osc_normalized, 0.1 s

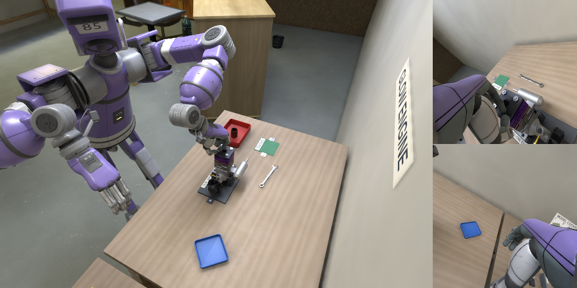R 428 -273 262, 0 0 -100, 100 -1 0, 69, tips 15 5 125, 21 89 125, 4 89 126, -12 89 122. L 475 90 157, -1 0 -100, -30 -95 0, 0, tips 18 -35 106, 19 -56 107, 6 -43 73, -10 -40 65. Base. Camera 876 -425 796, -46 58 -68, 79 61 -1

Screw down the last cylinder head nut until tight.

[0.000, 0.000, 0.000, 0.000, 0.000, 0.000, -0.44, 0.000, 0.000, 0.000, 0.000, 0.000, 0.000, 0.000, 0.000, 0.000, 0.000, 0.000, 0.000, 0.002, 0.000, 0.005, 0.003, 0.001, -0.316, 1.00, 0.000, 0.000, 0.000, 0.000, 0.000, 0.000, 0.000, 0.000, 0.000, 0.000, 0.000, 0.000, 0.000, 0.000, 0.000]
